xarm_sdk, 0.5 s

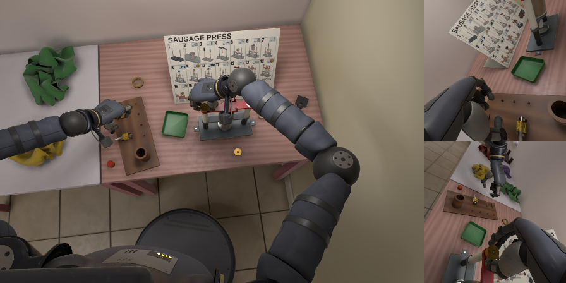R 562 -40 979, -1 0 -100, 10 99 0, 23, tips 15 25 125, 24 62 126, 6 63 126, -10 40 66, -21 39 60. L 500 241 892, 0 0 -100, -88 48 0, 21, tips 17 -22 107, 17 -71 108, 7 -44 74, -10 -40 66, -22 -39 59. Base. Camera 208 -124 1869, 26 4 -96, 15 -99 0
right.set_servo_cartesian([562.3, -40.2, 978.6, -179.8, -0.3, 174.2])
right.set_gripper_position(203)
right.move_thumb(14.8, 24.7, 125.0)
right.move_index(24.1, 62.2, 125.8)
right.move_middle(6.5, 63.2, 125.7)
right.move_ring(-10.0, 40.0, 66.0)
right.move_little(-21.4, 39.1, 59.6)
left.set_servo_cartesian([499.6, 241.1, 891.7, 179.9, -0.1, -118.6])
left.set_gripper_position(182)
left.move_thumb(17.1, -21.9, 106.8)
left.move_index(17.2, -71.4, 108.2)
left.move_middle(6.5, -43.6, 74.4)
left.move_ring(-9.8, -40.1, 66.1)
left.move_little(-21.6, -39.5, 59.2)
base.move(0.0, 0.0, 0.0)

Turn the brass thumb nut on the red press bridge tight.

right.set_servo_cartesian([562.4, -41.0, 978.1, -179.8, -0.3, 174.2])
right.set_gripper_position(35)
right.move_thumb(17.8, 54.6, 114.5)
right.move_index(22.0, 49.4, 121.2)
right.move_middle(5.8, 49.8, 119.9)
right.move_ring(-10.0, 40.0, 61.2)
right.move_little(-20.2, 39.1, 55.4)
left.set_servo_cartesian([499.5, 240.8, 891.7, 179.9, -0.1, -118.6])
left.set_gripper_position(180)
left.move_thumb(17.1, -22.0, 106.8)
left.move_middle(6.6, -43.6, 73.7)
left.move_ring(-9.9, -40.1, 65.6)
left.move_little(-21.4, -39.5, 59.2)
